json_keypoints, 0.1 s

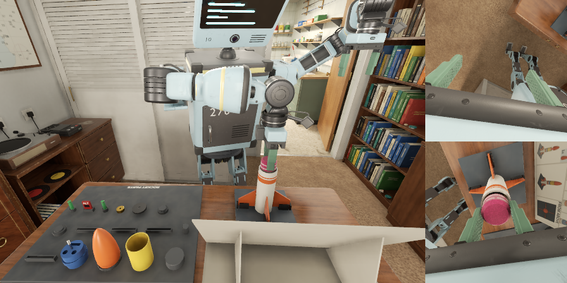R 468 -3 203, 0 1 -100, 96 -29 0, 45. L 316 392 421, 0 0 -100, 0 -100 0, 110. Base. Camera 910 -275 521, -87 20 -45, 23 97 -2
{"right": {"points": [468.1, -3.8, 323.0, 437.4, 6.5, 202.9, 499.6, -12.5, 203.0]}, "left": {"points": [316.3, 391.9, 540.6, 316.4, 326.8, 420.6, 316.4, 456.8, 420.6]}, "base": [0.0, 0.0, 0.000]}

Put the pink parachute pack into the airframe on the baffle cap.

{"right": {"points": [468.1, -3.8, 317.0, 439.7, 5.8, 196.9, 497.3, -11.8, 197.0]}, "left": {"points": [316.4, 391.8, 540.5, 316.4, 326.8, 420.5, 316.5, 456.8, 420.5]}, "base": [0.1, 0.0, 0.000]}
